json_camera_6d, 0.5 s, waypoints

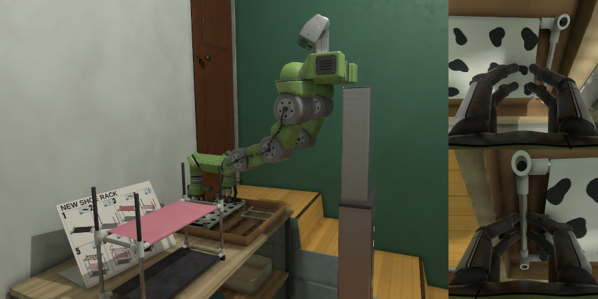R 34 301 1924, 4 99 16, -46 17 -87, 9, tips 19 -12 147, 18 13 146, -18 13 146, -18 -11 147. L -132 307 1605, 1 99 10, -47 10 -88, 15, tips 18 16 145, 18 -15 145, -18 -15 145, -18 15 145. Base. Camera 1373, -3 -99 -14
{"right": {"position": [0.034, 0.301, 1.924], "rotation": [0.886, 0.040, -0.462, -0.461, 0.165, -0.872], "gripper": 0.009, "thumb": [0.019, -0.012, 0.147], "index": [0.018, 0.013, 0.146], "middle": [-0.018, 0.013, 0.146], "ring": [-0.018, -0.011, 0.147]}, "left": {"position": [-0.132, 0.307, 1.605], "rotation": [0.882, 0.035, -0.469, -0.470, 0.097, -0.877], "gripper": 0.015, "thumb": [0.018, 0.016, 0.145], "index": [0.018, -0.015, 0.145], "middle": [-0.018, -0.015, 0.145], "ring": [-0.018, 0.015, 0.145]}, "base": [0.000, 0.000, 0.000]}

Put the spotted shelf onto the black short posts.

{"right": {"position": [0.035, 0.305, 1.922], "rotation": [0.888, 0.039, -0.458, -0.457, 0.170, -0.873], "gripper": 0.013, "thumb": [0.019, -0.013, 0.147], "index": [0.018, 0.016, 0.145], "middle": [-0.018, 0.015, 0.146], "ring": [-0.018, -0.014, 0.147]}, "left": {"position": [-0.160, 0.319, 1.555], "rotation": [0.887, 0.038, -0.461, -0.462, 0.103, -0.881], "gripper": 0.017, "thumb": [0.018, 0.017, 0.147], "index": [0.018, -0.017, 0.147], "middle": [-0.018, -0.017, 0.147], "ring": [-0.018, 0.017, 0.147]}, "base": [0.000, 0.001, 0.000]}
